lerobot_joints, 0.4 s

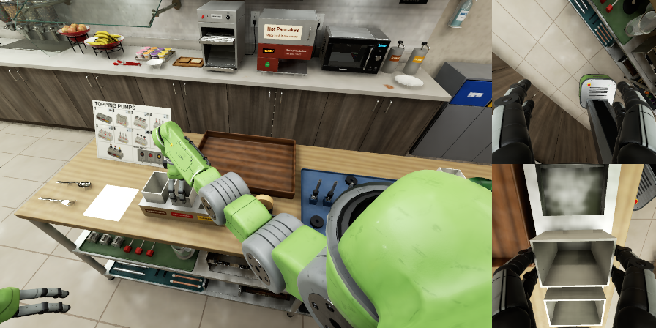R joints -4 45 25 26 141 117 8, 678 -156 138, 0 0 -100, -73 69 0, 104, tips 18 -60 148, 18 60 148, -18 60 148, -18 -60 148. L joints 17 -20 88 46 62 -150 135, 470 318 189, 0 0 -100, 0 -100 0, 126, tips 18 74 147, 18 -74 147, -18 -74 147, -18 74 147. Torso joints 835. Base. Head -35 45. Camera 102 -46 804, 58 -41 -71, -57 -82 0
{"right_j1.pos": -3.9, "right_j2.pos": 44.6, "right_j3.pos": 25.4, "right_j4.pos": 25.8, "right_j5.pos": 140.6, "right_j6.pos": 117.4, "right_j7.pos": 8.0, "right_grip.pos": 82, "right_thumb_x.pos": 18.1, "right_thumb_y.pos": -60.2, "right_thumb_z.pos": 148.0, "right_index_x.pos": 18.4, "right_index_y.pos": 59.8, "right_index_z.pos": 148.1, "right_middle_x.pos": -18.4, "right_middle_y.pos": 59.8, "right_middle_z.pos": 148.1, "right_ring_x.pos": -18.4, "right_ring_y.pos": -59.9, "right_ring_z.pos": 148.0, "left_j1.pos": 17.2, "left_j2.pos": -20.4, "left_j3.pos": 87.8, "left_j4.pos": 46.3, "left_j5.pos": 61.7, "left_j6.pos": -150.0, "left_j7.pos": 134.5, "left_grip.pos": 100, "left_thumb_x.pos": 18.4, "left_thumb_y.pos": 74.0, "left_thumb_z.pos": 146.6, "left_index_x.pos": 18.4, "left_index_y.pos": -74.1, "left_index_z.pos": 146.5, "left_middle_x.pos": -18.4, "left_middle_y.pos": -74.1, "left_middle_z.pos": 146.5, "left_ring_x.pos": -18.4, "left_ring_y.pos": 74.1, "left_ring_z.pos": 146.5, "t1.pos": 834.8, "forward.pos": 0.0, "left.pos": 0.0, "turn_left.pos": 0.0, "pan.pos": -35.0, "tilt.pos": 45.0}

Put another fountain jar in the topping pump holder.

{"right_j1.pos": -4.0, "right_j2.pos": 44.6, "right_j3.pos": 25.4, "right_j4.pos": 25.8, "right_j5.pos": 140.6, "right_j6.pos": 117.4, "right_j7.pos": 8.0, "right_grip.pos": 89, "right_thumb_x.pos": 18.1, "right_thumb_y.pos": -65.0, "right_thumb_z.pos": 147.8, "right_index_x.pos": 18.4, "right_index_y.pos": 64.7, "right_index_z.pos": 147.9, "right_middle_x.pos": -18.4, "right_middle_y.pos": 64.7, "right_middle_z.pos": 147.9, "right_ring_x.pos": -18.4, "right_ring_y.pos": -64.7, "right_ring_z.pos": 147.8, "left_j1.pos": 17.2, "left_j2.pos": -20.3, "left_j3.pos": 87.8, "left_j4.pos": 46.2, "left_j5.pos": 61.7, "left_j6.pos": -150.0, "left_j7.pos": 134.5, "left_grip.pos": 100, "left_thumb_x.pos": 18.4, "left_thumb_y.pos": 74.0, "left_thumb_z.pos": 146.6, "left_index_x.pos": 18.4, "left_index_y.pos": -74.1, "left_index_z.pos": 146.5, "left_middle_x.pos": -18.4, "left_middle_y.pos": -74.1, "left_middle_z.pos": 146.5, "left_ring_x.pos": -18.4, "left_ring_y.pos": 74.1, "left_ring_z.pos": 146.5, "t1.pos": 834.9, "forward.pos": 0.1, "left.pos": 0.1, "turn_left.pos": 0.0, "pan.pos": -35.0, "tilt.pos": 45.0}
